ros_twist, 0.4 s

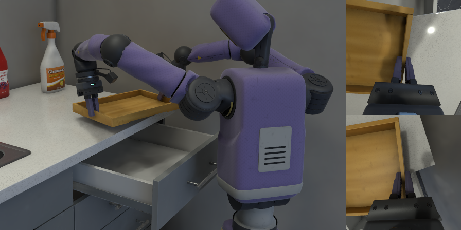R 473 141 961, 44 25 -86, 50 -86 0, 8. L 336 393 960, -21 -13 -97, -50 87 0, 8. Camera -925 551 1355, 91 -29 -30, -29 -95 4

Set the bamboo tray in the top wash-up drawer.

right_twist: {linear: {x: -0.033, y: -0.019, z: 0.003}, angular: {x: -0.01, y: 0.01, z: 0.08}}
right_gripper: {position: 0.000}
left_twist: {linear: {x: -0.057, y: -0.033, z: 0.003}, angular: {x: -0.01, y: 0.00, z: 0.09}}
left_gripper: {position: 0.000}
